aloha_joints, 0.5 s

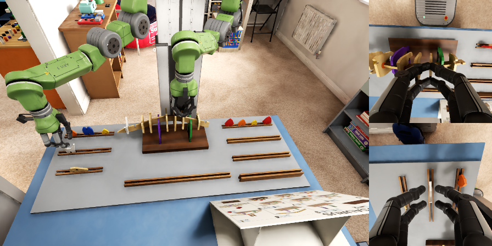R joints 37 11 62 22 141 117 -76, 494 -503 97, 1 0 -100, -100 0 -1, 18, tips 18 -17 146, 18 17 146, -18 17 146, -18 -16 147. L joints -32 -10 88 31 54 -140 -3, 456 -42 184, 0 0 -100, -1 100 0, 0, tips 18 3 145, 18 -6 146, -18 -5 146, -18 5 146. Torso joints 750. Base. Camera 987 -115 698, -67 10 -74, 11 99 4
[-0.567, -0.172, 1.534, 0.539, 0.939, -2.439, -0.058, 0.00, 0.018, 0.003, 0.145, 0.018, -0.006, 0.146, -0.018, -0.005, 0.146, -0.018, 0.005, 0.146, 0.639, 0.199, 1.081, 0.381, 2.467, 2.035, -1.318, 0.14, 0.018, -0.017, 0.146, 0.018, 0.017, 0.146, -0.018, 0.017, 0.146, -0.018, -0.016, 0.147, 0.750, 0.000, 0.000, 0.000]

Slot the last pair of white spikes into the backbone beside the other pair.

[-0.567, -0.170, 1.525, 0.541, 0.935, -2.433, -0.062, 0.00, 0.018, -0.022, 0.129, 0.018, 0.031, 0.120, -0.018, 0.033, 0.118, -0.018, -0.033, 0.119, 0.631, 0.200, 1.045, 0.393, 2.478, 1.998, -1.291, 0.14, 0.018, -0.016, 0.147, 0.018, 0.016, 0.146, -0.018, 0.016, 0.147, -0.018, -0.017, 0.147, 0.750, 0.000, 0.000, 0.000]
